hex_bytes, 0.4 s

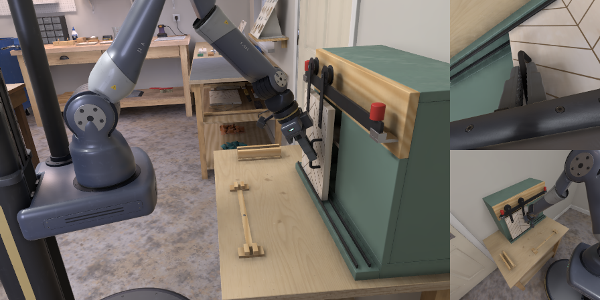R 212 402 840, 49 87 -10, 24 -2 97, 9. Base. Camera 561, -2 41 91, 100 5 0

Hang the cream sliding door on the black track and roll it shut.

8098137FA800800800EC7800800800
